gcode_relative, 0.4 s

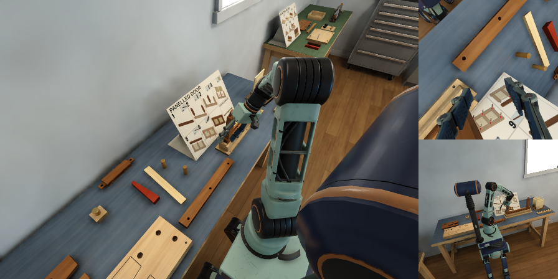R 332 -277 166, 33 29 -90, 43 80 42, 64. Base. Camera 67 281 835, 36 -56 -74, -83 -55 1

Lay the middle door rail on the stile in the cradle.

G91 G1 X46.4 Y82.7 Z5.8 A1.9 B10.3 C-8.3 S64.4
